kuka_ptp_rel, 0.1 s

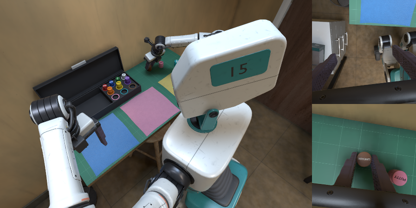R joints 113 54 -119 88 -94 62 46, 609 -374 813, 41 -8 -91, -18 -98 0, 32. L joints 6 136 26 105 -36 101 -151, 305 318 1067, 0 0 -100, 0 -100 0, 128. Torso joints 199. Base. Camera -20 366 1646, 38 -48 -79, -80 -60 -2

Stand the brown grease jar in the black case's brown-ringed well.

R: PTP_REL {A1 0.32, A2 0.02, A3 0.17, A4 -0.04, A5 0.23, A6 0.43, A7 -0.20}
R: GRIP(26.5)
